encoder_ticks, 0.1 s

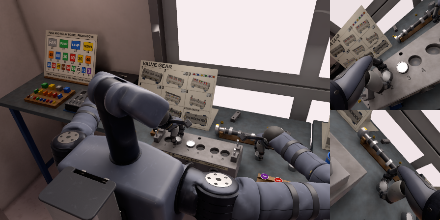R joints 70 64 -82 106 58 -50 35, 561 -275 26, 1 0 -100, 96 28 1, 28, tips 15 26 124, 24 69 125, 6 69 125, -10 43 56, -22 42 51. L joints 82 29 -84 129 49 -101 96, 437 47 116, 0 0 -100, -100 -3 0, 28, tips 14 -26 124, 24 -69 125, 6 -69 125, -10 -42 56, -22 -42 51. Torso joints 619. Base. Camera -323 -330 874, 71 39 -58, 43 -90 -8
2839,2773,1115,3256,2706,1480,2447,28,15,26,124,24,69,125,6,69,125,-10,43,56,-22,42,51,2984,2378,1088,3520,2607,897,3138,28,14,-26,124,24,-69,125,6,-69,125,-10,-42,56,-22,-42,51,619,0,0,2048

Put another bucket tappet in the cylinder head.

2845,2775,1119,3261,2713,1471,2445,13,16,44,119,23,59,122,6,59,122,-10,43,56,-21,42,51,2984,2378,1088,3520,2606,897,3138,13,17,-42,120,23,-58,123,6,-62,123,-10,-42,56,-21,-41,51,620,0,0,2048
